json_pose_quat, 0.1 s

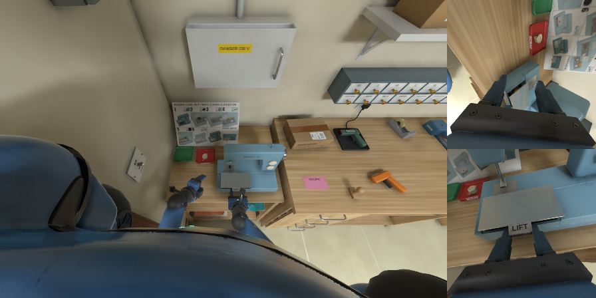R 382 20 874, 74 19 -65, 26 -97 1, 44. L 361 204 946, 70 -13 -71, 70 -9 71, 60. Base. Head 15 57. Camera 98 18 1744, 52 14 -84, 25 -97 0
{"right": {"position": [0.382, 0.020, 0.874], "rotation": [0.051, -0.899, -0.119, -0.418], "gripper": 0.044}, "left": {"position": [0.361, 0.204, 0.946], "rotation": [0.298, 0.698, 0.605, 0.240], "gripper": 0.060}, "base": [0.000, 0.000, 0.000], "head": [0.256, 1.002]}

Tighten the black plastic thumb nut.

{"right": {"position": [0.382, 0.021, 0.871], "rotation": [0.052, -0.898, -0.119, -0.419], "gripper": 0.034}, "head": [0.254, 1.001]}
